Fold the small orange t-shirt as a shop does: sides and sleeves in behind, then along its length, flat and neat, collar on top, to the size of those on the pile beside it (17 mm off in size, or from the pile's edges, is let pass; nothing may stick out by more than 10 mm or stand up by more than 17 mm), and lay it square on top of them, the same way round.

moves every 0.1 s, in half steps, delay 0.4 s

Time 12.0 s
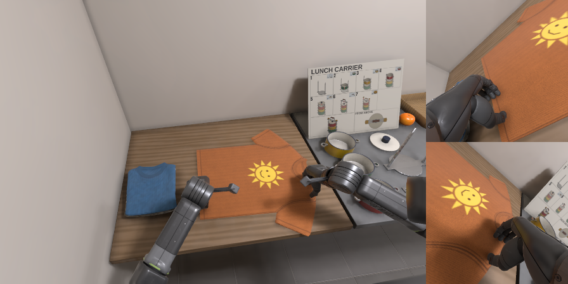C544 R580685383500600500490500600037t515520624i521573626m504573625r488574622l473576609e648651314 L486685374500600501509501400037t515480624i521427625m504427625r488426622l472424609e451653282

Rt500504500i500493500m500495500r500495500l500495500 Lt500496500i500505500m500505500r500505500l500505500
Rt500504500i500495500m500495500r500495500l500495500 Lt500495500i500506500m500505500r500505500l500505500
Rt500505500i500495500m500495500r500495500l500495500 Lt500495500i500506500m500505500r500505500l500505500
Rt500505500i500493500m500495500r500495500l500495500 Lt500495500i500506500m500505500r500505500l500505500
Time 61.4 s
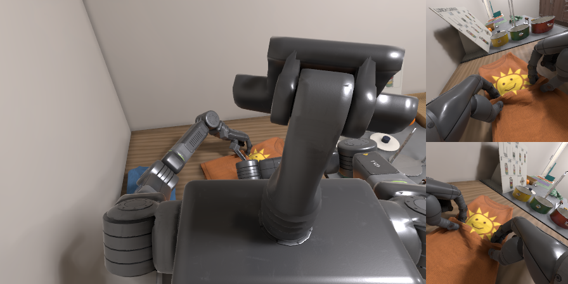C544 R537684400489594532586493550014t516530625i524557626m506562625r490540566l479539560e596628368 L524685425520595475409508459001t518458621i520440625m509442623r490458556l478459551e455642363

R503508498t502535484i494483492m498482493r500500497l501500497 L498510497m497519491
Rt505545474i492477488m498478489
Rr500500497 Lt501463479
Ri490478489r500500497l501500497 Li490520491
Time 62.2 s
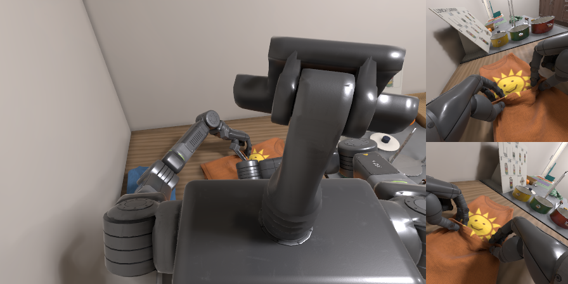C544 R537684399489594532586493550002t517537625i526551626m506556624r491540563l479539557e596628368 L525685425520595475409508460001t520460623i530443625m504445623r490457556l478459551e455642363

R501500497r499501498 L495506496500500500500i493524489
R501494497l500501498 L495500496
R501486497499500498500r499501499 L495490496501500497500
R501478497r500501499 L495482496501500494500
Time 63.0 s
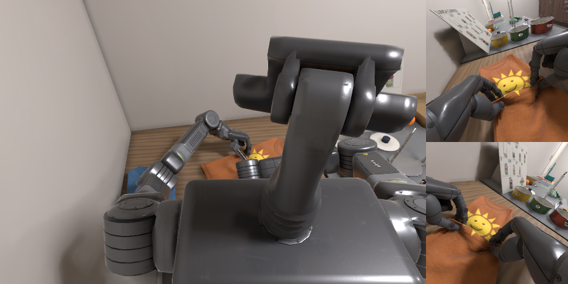C544 R537683399490594532586493550002t517537625i525552626m506556624r490540558l479540552e596628368 L524684425520595475409509460001t519459623i526442626m504445623r490457556l478459551e454643362

R500472500501500497500e496464517 L498470497502500492500
R501474497e495466515 L499474498503500493500
R501478497e496472512 L501478497501500494500
R501484497e500480507 L499484498
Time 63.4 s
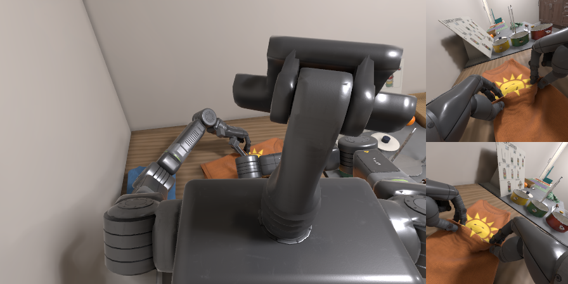C544 R537678399491594532586491550002t516537625i525551626m506556624r490541557l478541551e596626369 L524679425525594478409514460001t519459623i526442626m504445624r490457556l478459551e451643361

Rm499481489 L499490498501500497500
hold
hold
Rm500481489
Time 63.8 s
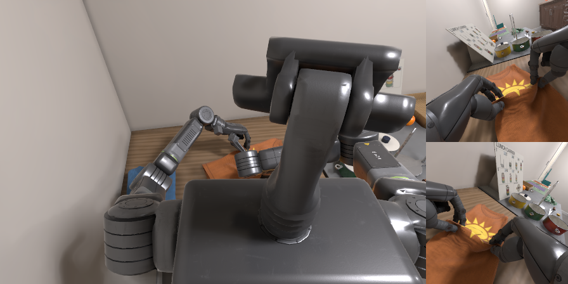C544 R537673399492594532586490550000t514538624i525549625m506556624r490543556l478542551e595619372 L524674425529593479410519460001t519459623i526441626m504445624r490457556l478459551e449644361

hold
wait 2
R499488498e498488504 L502488499
R501480497e498474508 L502478499501500497500
R500470500501500497500e496462512 L502468499502500496500
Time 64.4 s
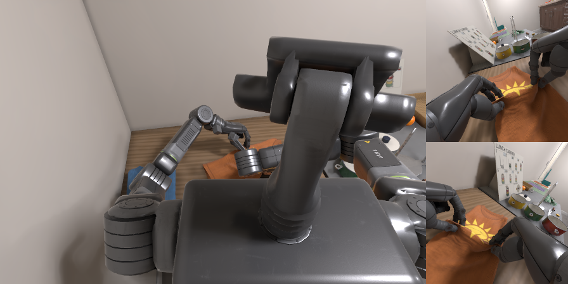C544 R537673399492594532586490550000t514538624i525549625m505555624r490543556l478542551e595618372 L524673425530593479411520460001t519459623i526441626m504445624r490457556l478459551e449643361

R501466497e494458513 L501464497502500496500
R499458498e493452511 L502458499502500496500
R499454498502500499500e493448511 L502454499501500494500
R500450500e495444510 L502448499503500493500
R502446499503500498500e494442509 L501444497503500493500
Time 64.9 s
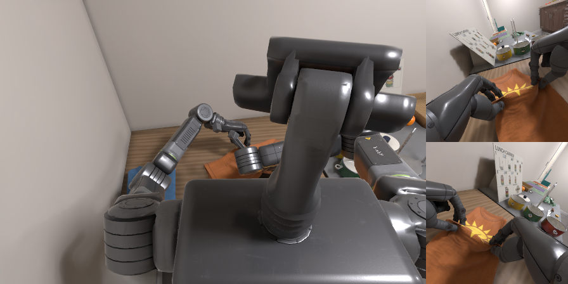C544 R537670399493594532586490550000t514538624i525549625m505555624r490543556l478542551e595614373 L524670425531593480411521460001t519459623i526441626m504445624r490457556l478459551e449643361

R502442499e494438506 L499440498505500492500
R501438497501500497500e493436504 L499436498505500492500
R499438498501500497500e492438503 L499438498503500493500m501517490
R499436498501498497500e500440500 L499436498503498493500t502463478
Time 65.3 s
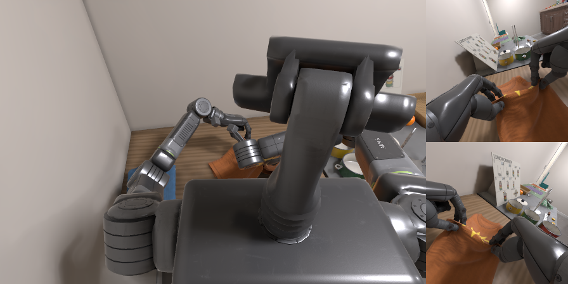C544 R537662399494594533586488550000t513538624i525549625m505555624r490543556l478542551e593605376 L524662425534592481412525460001t519459623i526441626m504445624r490457556l478459551e447641362

R500436500e498440497 L499434498503496493500
R502436499502496499500e503436493 L498434497506496494500m499518490
R501438502503494498500e502430492 L498436497504494495500
R501440502502492496500e503422486 L495440496504490495500i493525489
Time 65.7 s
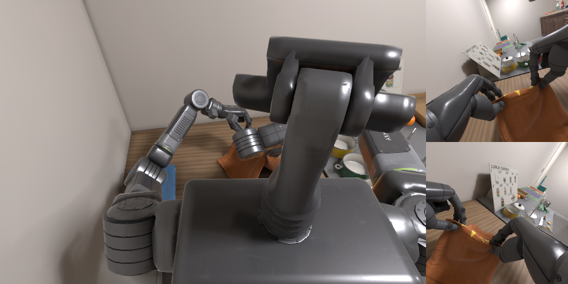C544 R537652399495594534586487549000t513538624i525549625m505555624r490543556l478542551e592593377 L524652425538591483413529461001t519459623i526441626m504445624r490457556l478459551e446639363

R501444502501492497500e503420482 L493442497504488495500t502462477
R503448501499492498500e503428479 L493448497504488495500i493525488
R502448503502492499500e504430476 L493448497504488495500i494526488
R502454503502492499500e506434475 L493454497504490495500m498518489
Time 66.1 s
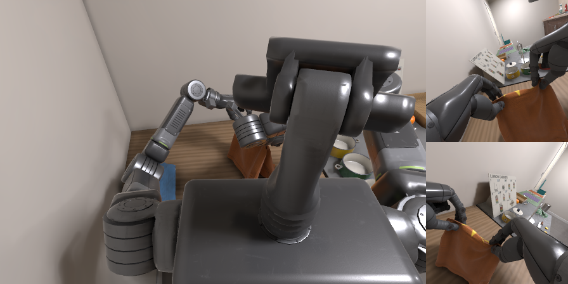C544 R537639400495593535584485551000t514538624i525549625m505555624r490543556l478542551e593581376 L524639425542590487415534460001t520459623i526441626m506445624r490457556l478459551e444636365

R502458503500492500500e504446476 L493460497503490498500t502462477i494526488
R503462501500492500500e508456479 L493464497503490498500
R503470501500494500500 L495470496503490498500
R503476501502494499500 L498476497
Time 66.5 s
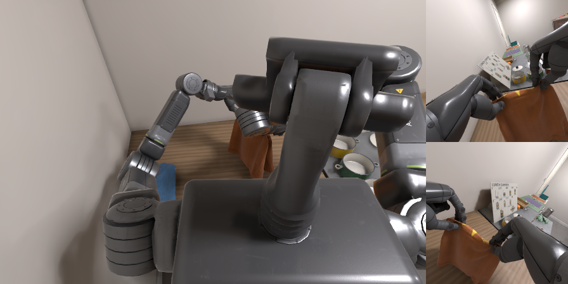C544 R537629401495593536581483556000t514538624i525549625m505555624r490543556l478542551e593566372 L523629425546589493420538454000t520459623i525441627m506445624r490457556l478459551e441634365

L499486498502496499500
R502492499
hold
hold
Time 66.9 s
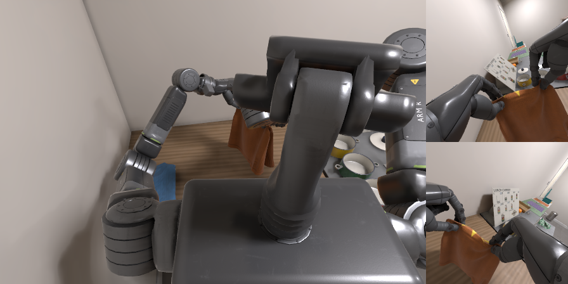C544 R537623401493593536579483559000t514538624i525549625m505555624r490543556l478542551e594557368 L521623425547588497423540450000t520459623i524442626m507445624r490457556l478459551e439632365

hold
hold
R500498496
hold
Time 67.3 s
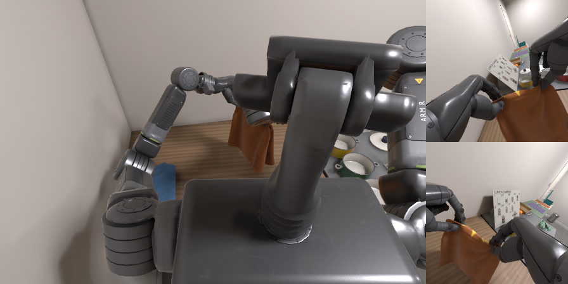C544 R538620402493593536577482561000t514538624i525549625m505555624r490543556l478542551e595557367 L521620425548588499424541449000t520459623i524442626m507445624r490457556l478459551e439632365

hold
hold
hold
hold
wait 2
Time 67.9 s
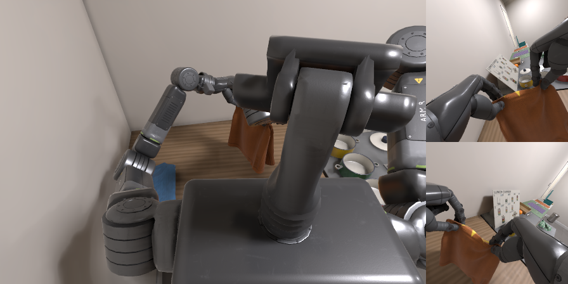C544 R538620401493593536577482561000t514538624i525549625m505555624r490543556l478542551e595557367 L521620425548588499424541449000t520459623i524442626m507445624r490457556l478459551e439632365

hold
hold
hold
hold
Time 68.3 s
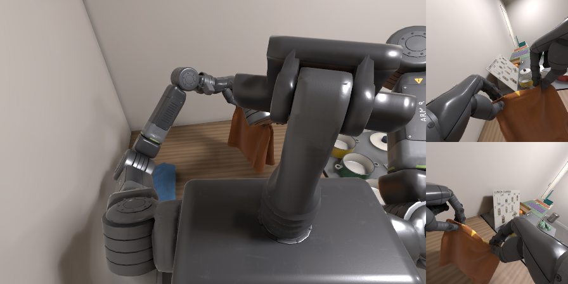C544 R538620401493593536577482561000t514538624i525549625m505555624r490543556l478542551e595557367 L521620425548588499424541449000t520459623i524442626m507445624r490457556l478459551e439632365

B500500501
B499497508
B497493520
B495487533
R506496494500500500500 B494483546
R507496496 B493478557
B492475566
B492473571
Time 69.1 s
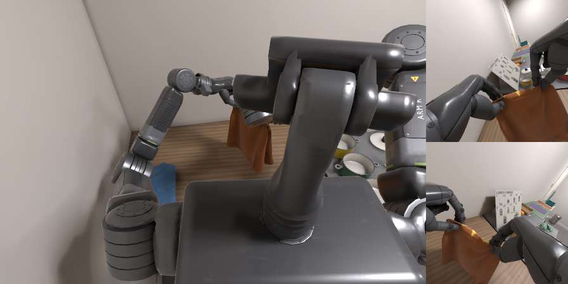C544 R535620402492593536575482564000t514538624i525549625m505555624r490543556l478542551e594557368 L517621424548588501426541446000t520459623i524442626m507445624r490457556l478459551e438632362

B491471576
B491470579
B491471578
Lm497519489 B492472575
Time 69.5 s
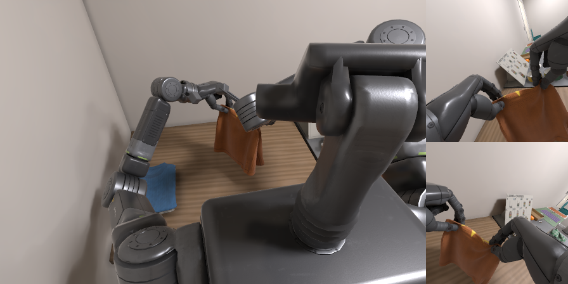C544 R526620399486593534563482575000t514538624i525549625m505555624r490543556l478542551e590557376 L505620418547588509437541434000t520459623i524442626m507445624r490457556l478459551e437632346

L502498499 B492474570
B492477561
B493481551
B495485539
